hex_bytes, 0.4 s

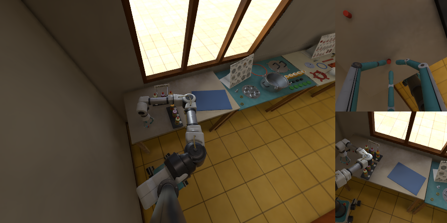R -193 1022 417, 1 100 0, 72 -1 -69, 33, tips 0 -23 199, 20 11 200, -20 11 199. Base. Camera 1094, 0 88 48, 100 0 0

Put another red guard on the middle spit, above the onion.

7DC7DB8BB800800800CFA800800800800800800800800800800800800
